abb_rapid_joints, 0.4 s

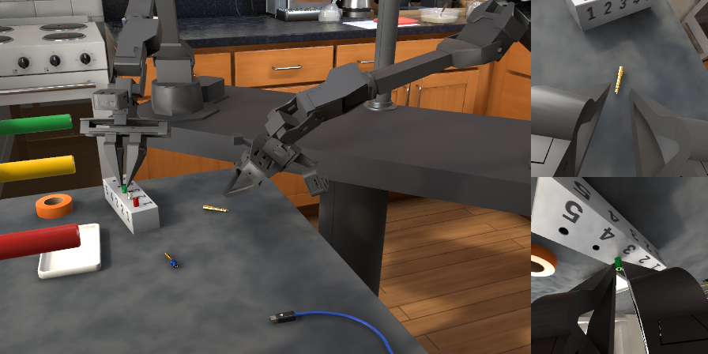R joints 24 22 104 -2 25 2, 526 -264 63, 45 19 -87, -39 92 -1, 8. L joints 50 55 52 27 40 137, 449 -95 45, 14 -63 -77, -98 -21 0, 23. Camera 1178 315 433, -83 -39 -40, -43 90 0
T_ROB_R: MoveAbsJ [24.1,21.9,103.8,-1.9,25.3,2.4], vmax, fine, tool0;
T_ROB_R: g_MoveTo 7.9;
T_ROB_L: MoveAbsJ [50.4,54.6,51.7,27.0,40.3,136.9], vmax, fine, tool0;
T_ROB_L: g_MoveTo 23.2;

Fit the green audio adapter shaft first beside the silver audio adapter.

T_ROB_R: MoveAbsJ [24.1,21.9,104.0,-1.6,25.1,2.4], vmax, fine, tool0;
T_ROB_R: g_MoveTo 22.9;
